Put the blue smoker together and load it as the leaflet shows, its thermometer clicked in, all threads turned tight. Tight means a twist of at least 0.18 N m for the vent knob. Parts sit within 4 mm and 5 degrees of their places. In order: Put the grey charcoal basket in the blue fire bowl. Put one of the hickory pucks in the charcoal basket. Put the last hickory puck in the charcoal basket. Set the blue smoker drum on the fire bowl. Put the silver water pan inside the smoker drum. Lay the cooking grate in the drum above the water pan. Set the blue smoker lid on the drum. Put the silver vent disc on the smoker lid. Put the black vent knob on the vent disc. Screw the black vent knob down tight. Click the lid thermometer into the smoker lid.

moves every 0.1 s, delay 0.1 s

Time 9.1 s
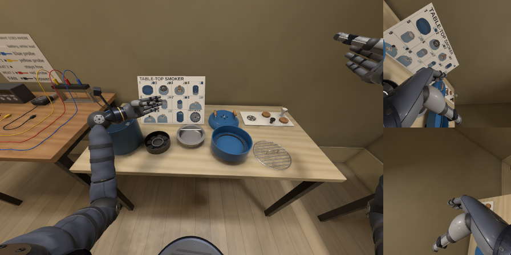C542 R596513346464484592591518538096t515488623i521606624m504606625r487607622l472604602e620588272 L461571374598483512505465407096t515512623i521394624m504394625r487393622l472396602e427623283 E506543

hold
R500498500 L500498500
R500494500e500494500 L500494500e500494500
R500489500e500489499 L500489500e500488499
R500483499e500484499 L500483499e500483499
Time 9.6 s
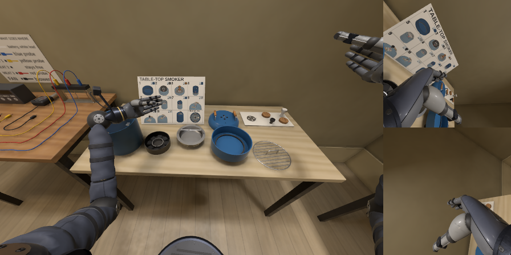C542 R596513346464484592591518538096t515488623i521606624m504606625r487607622l472604602e620588272 L461571374598483512505465407096t515512623i521394624m504394625r487393622l472396602e427623283 E506543

R500479499e500479501 L500479499e500480500
R500474500e500475503 L500474500e499477502
R500474500e500474503 L500474500e499477503
R500477500e500477502 L500477500e500478502
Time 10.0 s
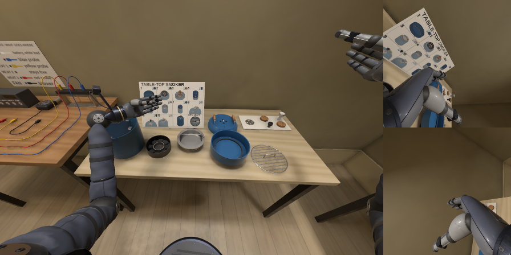C542 R596511346464484592591518538096t515488623i521606624m504606625r487607622l472604602e620587273 L461570374598483512505465407096t515512623i521394624m504394625r487393622l472396602e426622283 E506543

R500479500e500479500 L500479500e500479500
R500479500e500479500 L500479500e500479500
R500480499e500480499 L500480500e500480499
R500479499e500480500 L500480500e500480500
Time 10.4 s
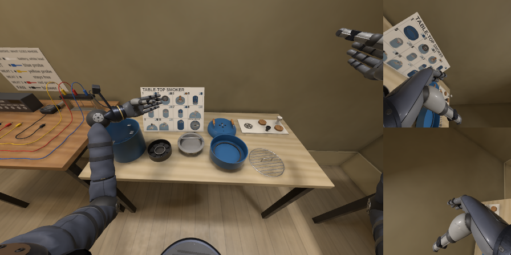C542 R596511346464484592591518538096t515488623i521606624m504606625r487607622l472604602e620587273 L461569374598483512505465407096t515512623i521394624m504394625r487393622l472396602e426622284 E506543

R500480500e500480500 L500480500e500480499
R500480500e500480500 L500480500e500480500
R499481500e500481499 L500481500e501480499
R499478500e500479500 L500479499e500479500
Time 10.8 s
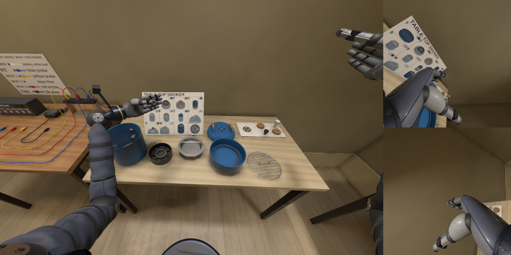C542 R596511346464484592591518538096t515488623i521606624m504606625r487607622l472604602e620587273 L461570374598483512505465407096t515512623i521394624m504394625r487393622l472396602e426622283 E506543

R500478500e500479500 L500478499e500479500
R500480499e500480499 L499480500e500479500
R500479499e500480500 L500479500e500479500
R500479500e500479500 L500479500e500479500
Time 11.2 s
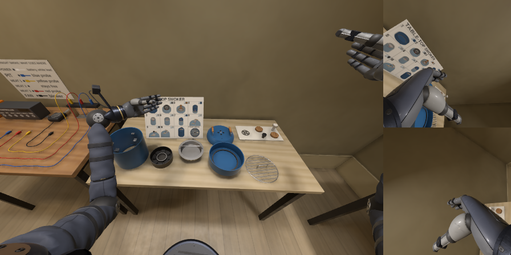C542 R596511346464484592591518538096t515488623i521606624m504606625r487607622l472604602e620587273 L461570374598483512505465407096t515512623i521394624m504394625r487393622l472396602e426622283 E506543

R500479500e500479500 L500479500e500479500
R500481500e500480499 L500481500e501480499
R500484500e500483497 L500484500e501481497
R500489500e500489496 L500489500e501486497
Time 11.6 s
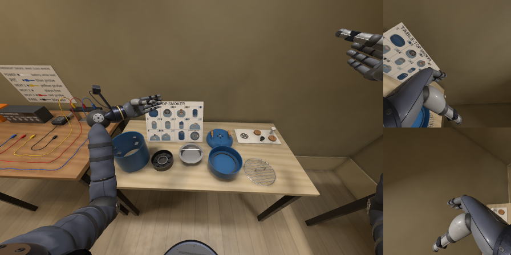C542 R596512346464484592591518538096t515488623i521606624m504606625r487607622l472604602e620587272 L461570374598483512505465407096t515512623i521394624m504394625r487393622l472396602e427622283 E506543

hold
hold
hold
hold
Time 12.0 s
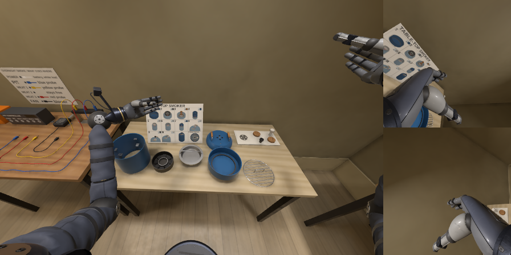C542 R596513346464484592591518538096t515488623i521606624m504606625r487607622l472604602e620588272 L461571374598483512505465407096t515512623i521394624m504394625r487393622l472396602e427623283 E506543

hold
hold
B501500497
B503500492
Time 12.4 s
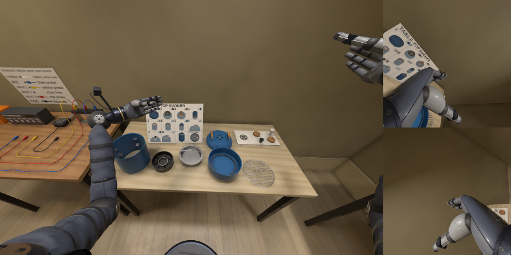C542 R596513346464484592591518538096t515488623i521606624m504606625r487607622l472604602e620588272 L461571374598483512505465407096t515512623i521394624m504394625r487393622l472396602e427623283 E506543

B506500486
B508500480
R502500500 B510500474
B512500468
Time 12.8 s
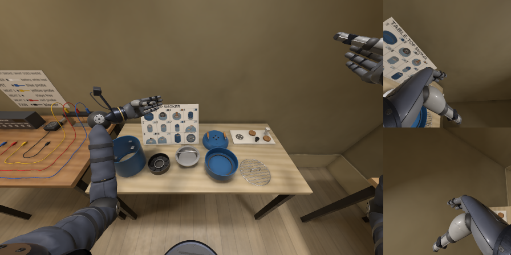C542 R596512346464484592591518538096t515488623i521606624m504606625r487607622l472604602e621588272 L461571374598483512505465407096t515512623i521394624m504394625r487393622l472396602e427623283 E506543

L501499500 B515499462
B517499457
L502500501 B519499452
R501501501 B521499448
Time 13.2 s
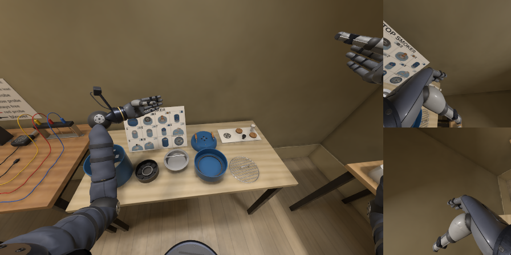C542 R596512346464484592591518538096t515488623i521606624m504606625r487607622l472604602e621588272 L461571374598483512505465407096t515512623i521394624m504394625r487393622l472396602e427623283 E506543

B523499443
B525499438
B527498434
R501500500 L501500500 B528498430
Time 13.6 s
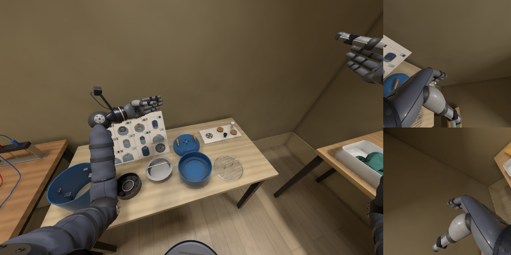C542 R597512346464484592591518538096t515488623i521606624m504606625r487607622l472604602e621588272 L461571374598483512505465407096t515512623i521394624m504394625r487393622l472396602e427623283 E506543

R502500500 B529498427
B530498425
B531498421
B532497419
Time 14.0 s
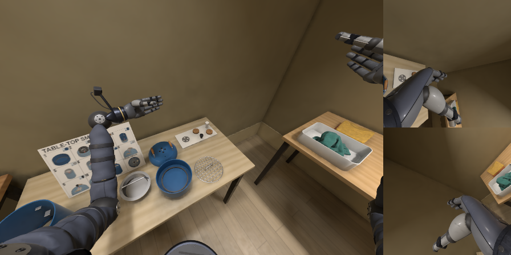C542 R597512345464484592591518538096t515488623i521606624m504606625r487607622l472604602e621588271 L461571374598483512505465407096t515512623i521394624m504394625r487393622l472396602e427623283 E506543

B533497417
B534497417
B534497416
B535497414
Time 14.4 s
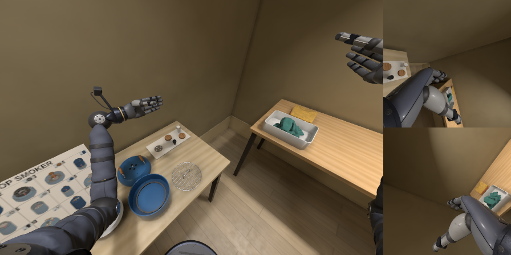C542 R597513345464484592591518538096t515488623i521606624m504606625r487607622l472604602e619588273 L461571374598483512505465407096t515512623i521394624m504394625r487393622l472396602e425623278 E506543

L501499499 B535497414
R501500499 B534497415
B534497415
B534497416
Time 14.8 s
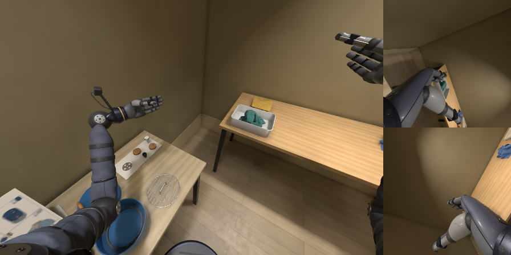C542 R597513345464484592591518538096t515488623i521606624m504606625r487607622l472604602e621588271 L461571374598483512505465407096t515512623i521394624m504394625r487393622l472396602e427623283 E506543

B533497418
B532497420
B531497422
B530497425
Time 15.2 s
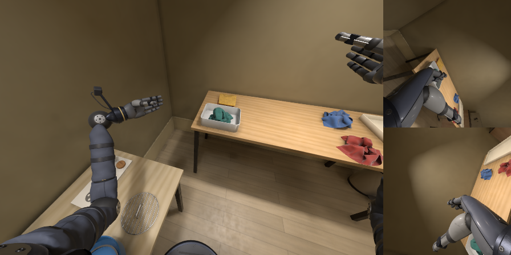C542 R597513345464484592591518538096t515488623i521606624m504606625r487607622l472604602e621588271 L461571374598483512505465407096t515512623i521394624m504394625r487393622l472396602e427623283 E506543

B529497429
B528497433
B526497436
L499500499 B524498440
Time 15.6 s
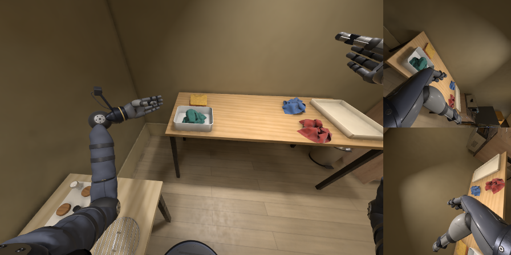C542 R597513345464484592591518538096t515488623i521606624m504606625r487607622l472604602e621588271 L461571374598483512505465407096t515512623i521394624m504394625r487393622l472396602e427623283 E506543

B522498445
R499499499 B521498449
B519498453
B517498459
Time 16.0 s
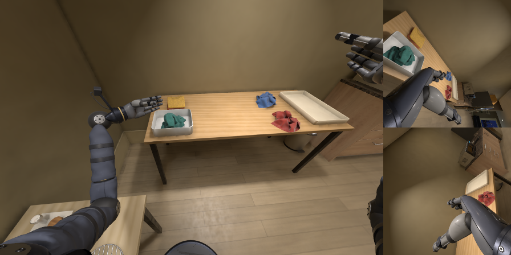C542 R597512345464484592591518538096t515488623i521606624m504606625r487607622l472604602e620588271 L461571374598483512505465407096t515512623i521394624m504394625r487393622l472396602e427623283 E506543

L499500500 B514498465
B512498470
R499499499 B510499475
B508499481
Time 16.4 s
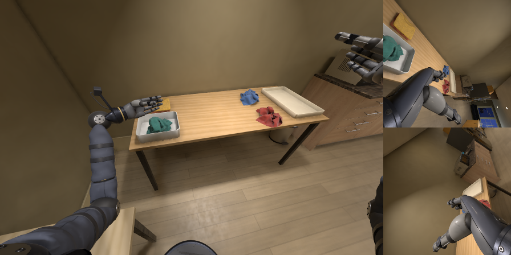C542 R597512346464484592591518538096t515488623i521606624m504606625r487607622l472604602e620588271 L461571374598483512505465407096t515512623i521394624m504394625r487393622l472396602e427623283 E506543

R499500500 B505499486
R498500500 L498500499 B503499491
hold
B500499501
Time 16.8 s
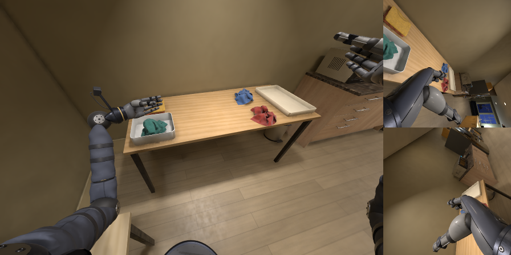C542 R596513346464484592591518538096t515488623i521606624m504606625r487607622l472604602e620588272 L461571373598483512505465407096t515512623i521394624m504394625r487393622l472396602e426623282 E506543

B499499507
B499499514
B500499519
B500499525
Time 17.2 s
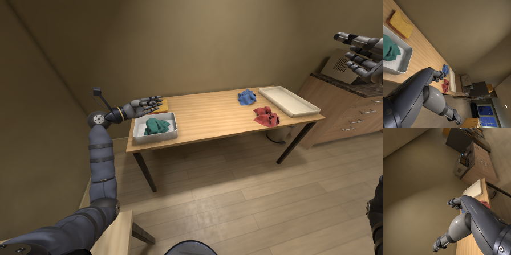C542 R596513346464484592591518538096t515488623i521606624m504606625r487607622l472604602e620588272 L461571373598483512505465407096t515512623i521394624m504394625r487393622l472396602e426623283 E506543

R499500501 L499500500 B500499531
B500499536
B501499540
R499499500 L499500500 B501499546
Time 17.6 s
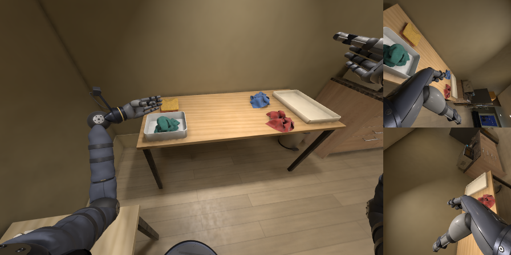C542 R596513346464484592591518538096t515488623i521606624m504606625r487607622l472604602e620588272 L461571373598483512505465407096t515512623i521394624m504394625r487393622l472396602e426623283 E506543

B501499551
B500499555
B500499558
L499499499 B501499562
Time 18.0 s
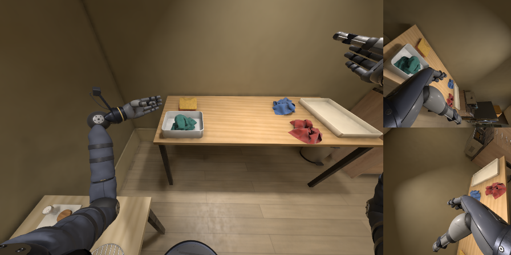C542 R596513346464484592591518538096t515488623i521606624m504606625r487607622l472604602e620588272 L460571373598483512505465407096t515512623i521394624m504394625r487393622l472396602e426623282 E506543

B501499566
R500500501 B501499571
R499500501 B501499573
L499500499 B501498576
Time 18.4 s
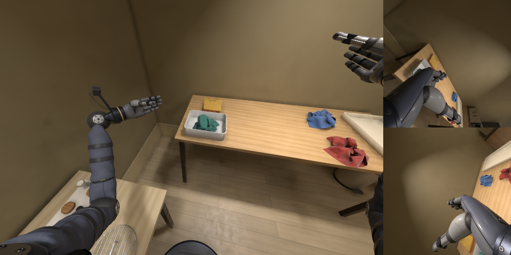C542 R596513346464484592591518538096t515488623i521606624m504606625r487607622l472604602e620588272 L460571373598483512505465407096t515512623i521394624m504394625r487393622l472396602e426623282 E506543

L499500499 B500498579
B501498581
B501498581
R500500500 B501498584
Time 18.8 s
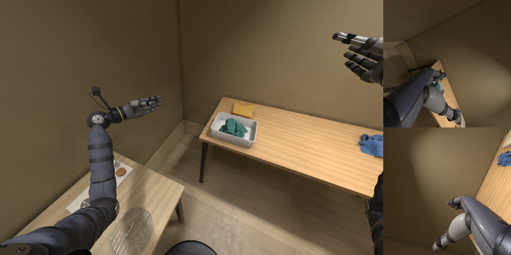C542 R596512346464484592591518538096t515488623i521606624m504606625r487607622l472604602e620588272 L460571373598483512505465407096t515512623i521394624m504394625r487393622l472396602e426623283 E506543

L500500500 B501498586
B501498587
B501498588
B501498588
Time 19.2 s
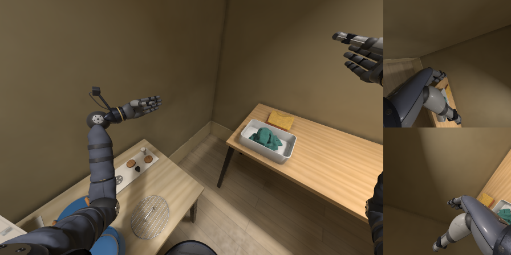C542 R596512346464484592591518538096t515488623i521606624m504606625r487607622l472604602e620588272 L460571373598483512505465407096t515512623i521394624m504394625r487393622l472396602e426623282 E506543

B501498587
B500498587
B500498586
B501498584
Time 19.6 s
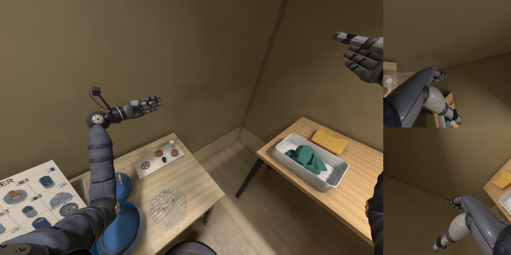C542 R596513346464484592591518538096t515488623i521606624m504606625r487607622l472604602e620588272 L460571373598483512505465407096t515512623i521394624m504394625r487393622l472396602e426623282 E506543

B502498583
B501498582
B501498580
B502498576
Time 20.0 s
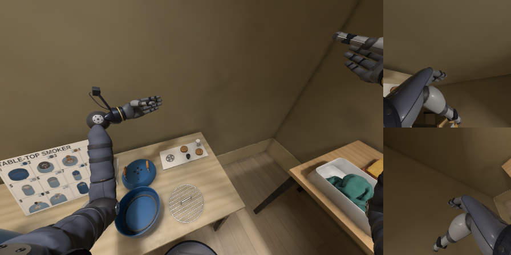C542 R596513346464484592591518538096t515488623i521606624m504606625r487607622l472604602e620588272 L460571373598483512505465407096t515512623i521394624m504394625r487393622l472396602e426623282 E506543

B502497573
B502497572
B502497568
B503497564
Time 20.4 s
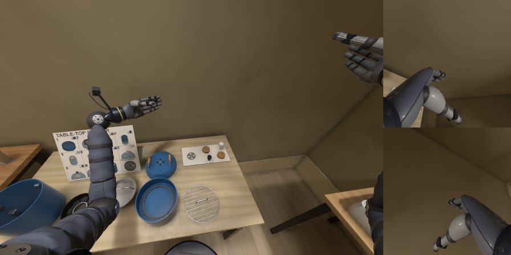C542 R596512346464484592591518538096t515488623i521606624m504606625r487607622l472604602e620588272 L460571373598483512505465407096t515512623i521394624m504394625r487393622l472396602e426623282 E506543

B502497561
R501500499 L501500500 B502497558
B502497553
B502497547
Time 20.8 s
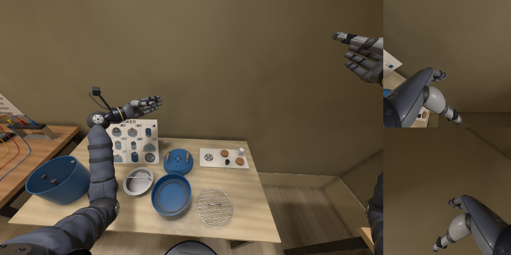C542 R596512346464484592591518538096t515488623i521606624m504606625r487607622l472604602e620588272 L460571373598483512505465407096t515512623i521394624m504394625r487393622l472396602e427623283 E506543

B501497543
B501497538
L501499500 B501497533
R501500499 B501497527
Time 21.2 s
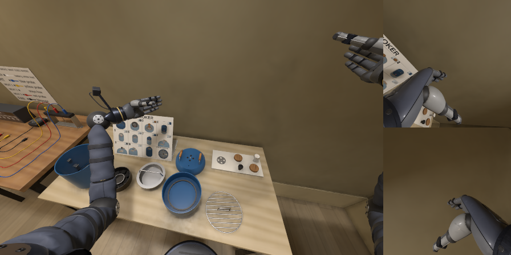C542 R596512346464484592591518538096t515488623i521606624m504606625r487607622l472604602e620588272 L460571373598483512505465407096t515512623i521394624m504394625r487393622l472396602e427623283 E506543

L501500500 B501497522
R501500499 B500497517
R501500499 L502500500 B500497513
hold
